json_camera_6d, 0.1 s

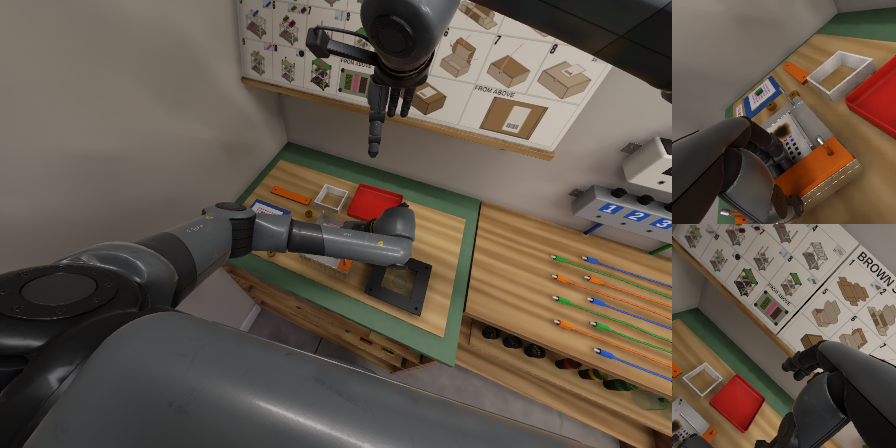R 77 -169 425, 0 56 83, 27 -80 54, 96, tips 17 -13 122, 29 106 123, 6 107 125, -18 107 121. L 52 62 739, 0 56 83, 91 34 -24, 29, tips 17 -23 124, 25 -69 125, 6 -68 125, -13 -40 66. Base. Head 16 56. Camera 711, 0 -56 -83
{"right": {"position": [0.077, -0.169, 0.425], "rotation": [-0.961, -0.228, 0.154, 0.275, -0.797, 0.538], "gripper": 0.096, "thumb": [0.017, -0.013, 0.122], "index": [0.029, 0.106, 0.123], "middle": [0.006, 0.107, 0.125], "ring": [-0.018, 0.107, 0.121]}, "left": {"position": [0.052, 0.062, 0.739], "rotation": [0.416, -0.751, 0.513, 0.909, 0.343, -0.235], "gripper": 0.029, "thumb": [0.017, -0.023, 0.124], "index": [0.025, -0.069, 0.125], "middle": [0.006, -0.068, 0.125], "ring": [-0.013, -0.040, 0.066]}, "base": [0.000, 0.000, 0.000], "head": [0.279, 0.977]}

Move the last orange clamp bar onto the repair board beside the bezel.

{"right": {"position": [0.077, -0.169, 0.425], "rotation": [-0.961, -0.228, 0.154, 0.275, -0.797, 0.538], "gripper": 0.096, "thumb": [0.017, -0.013, 0.122], "index": [0.029, 0.106, 0.124], "middle": [0.006, 0.107, 0.125], "ring": [-0.018, 0.107, 0.121]}, "left": {"position": [0.052, 0.063, 0.739], "rotation": [0.416, -0.750, 0.513, 0.909, 0.343, -0.237], "gripper": 0.014, "thumb": [0.017, -0.028, 0.122], "index": [0.026, -0.065, 0.124], "middle": [0.006, -0.065, 0.123], "ring": [-0.013, -0.040, 0.066]}, "base": [0.000, 0.000, 0.000], "head": [0.280, 0.977]}
